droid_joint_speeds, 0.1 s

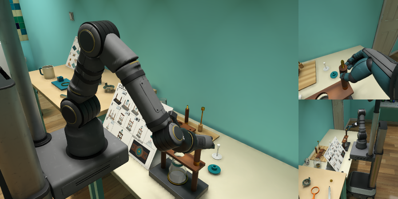R joints 70 19 -5 124 83 53 -75, 323 -304 257, 54 47 -70, 66 -75 0, 20, tips 11 21 105, 15 55 105, 3 54 105. Torso joints 569. Base. Camera -191 -627 708, 60 67 -44, 74 -67 -1

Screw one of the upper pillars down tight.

[0.03, -0.25, -0.12, -0.16, -0.36, 0.18, 0.46, 0.63, 0.000, -0.044, -0.005, 0.005, 0.042, 0.000, 0.000, 0.041, 0.000, 0.000, 0.000, 0.000, 0.00]
